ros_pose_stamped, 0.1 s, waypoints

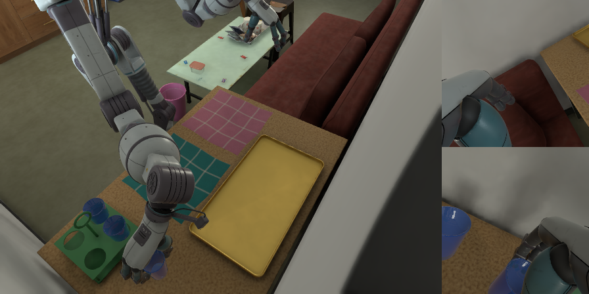R 627 -655 71, 0 0 -100, -30 -96 0, 48, tips 21 22 153, 30 90 154, 6 89 154. L 551 241 197, 0 0 -100, -100 0 0, 119, tips 21 14 152, 30 -130 154, 6 -130 154. Base. Camera 898 -771 811, -31 56 -77, 89 46 -2
right_pose: {position: {x: 0.6273, y: -0.6550, z: 0.0705}, orientation: {x: -0.989, y: 0.150, z: 0.000, w: 0.000}}
right_gripper: {position: 0.0477}
right_thumb: {thumb_x: 0.0211, thumb_y: 0.0217, thumb_z: 0.1533}
right_index: {index_x: 0.0302, index_y: 0.0904, index_z: 0.1543}
right_middle: {middle_x: 0.0058, middle_y: 0.0893, middle_z: 0.1542}
left_pose: {position: {x: 0.5505, y: 0.2413, z: 0.1967}, orientation: {x: 0.707, y: -0.707, z: 0.000, w: 0.000}}
left_gripper: {position: 0.1190}
left_thumb: {thumb_x: 0.0214, thumb_y: 0.0135, thumb_z: 0.1519}
left_index: {index_x: 0.0300, index_y: -0.1296, index_z: 0.1536}
left_middle: {middle_x: 0.0058, middle_y: -0.1301, middle_z: 0.1545}
base: {forward: 0.0000, left: 0.0000, turn_left: 0.000}

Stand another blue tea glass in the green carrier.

right_pose: {position: {x: 0.6207, y: -0.6572, z: 0.1074}, orientation: {x: -0.988, y: 0.154, z: -0.007, w: -0.002}}
right_gripper: {position: 0.0335}
right_thumb: {thumb_x: 0.0223, thumb_y: 0.0333, thumb_z: 0.1521}
right_index: {index_x: 0.0299, index_y: 0.0821, index_z: 0.1526}
right_middle: {middle_x: 0.0060, middle_y: 0.0849, middle_z: 0.1531}
left_pose: {position: {x: 0.5506, y: 0.2415, z: 0.1966}, orientation: {x: 0.707, y: -0.707, z: 0.000, w: 0.000}}
base: {forward: -0.0004, left: 0.0003, turn_left: 0.000}
